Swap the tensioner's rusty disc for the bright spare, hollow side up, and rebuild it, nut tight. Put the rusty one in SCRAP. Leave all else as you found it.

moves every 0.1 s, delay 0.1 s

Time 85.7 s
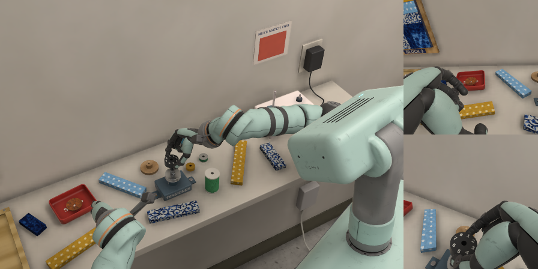C543 R481717460451583472451500587020t513516604i513561606m505537556e580702480 L455710411528582550588500452031t513490591i513431591m505464562e455714315

hold
hold
R501501500
R501504500
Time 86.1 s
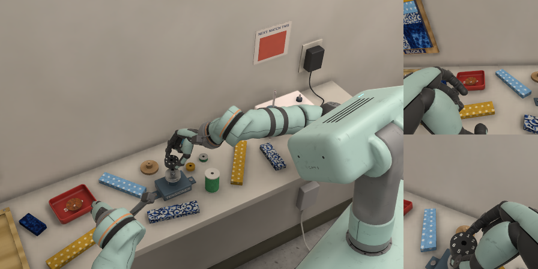C543 R481717460451583472451500587020t513516604i513561606m505537556e580702480 L455710411528582550588500452031t512490591i513431591m505464562e455714315

R501504499
R501502499
R501501499
hold
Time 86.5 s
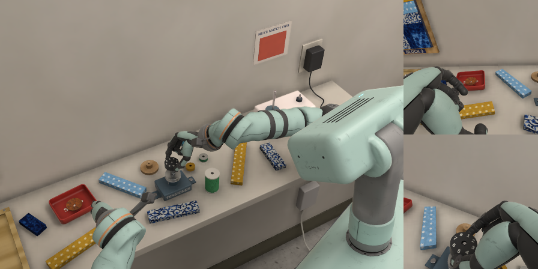C543 R480719460451583472451500587020t513517604i513561606m505537556e580703479 L455710411528582550588500452031t513490591i513431591m505464562e455714315

R501500500
R501500500t501505500i500494499
Rt500507499i500492498
Rt500504500i500495499
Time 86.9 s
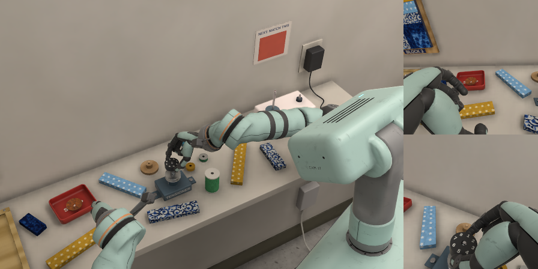C543 R480719460451583472451500587020t513517604i513560605m505537556e580703479 L455710411528582550588500452031t513490591i513431591m505464562e455714315

R501499499
R501501499
R502503499t501505499
R501504499
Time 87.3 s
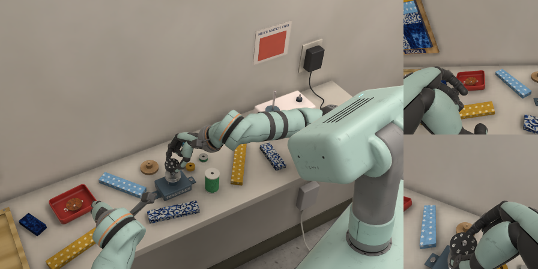C543 R481720460451583472451500587020t513516604i512560605m505537556e581704479 L455710411528582550588500452031t513490591i513431591m505464562e455714315

R501503499
hold
hold
hold
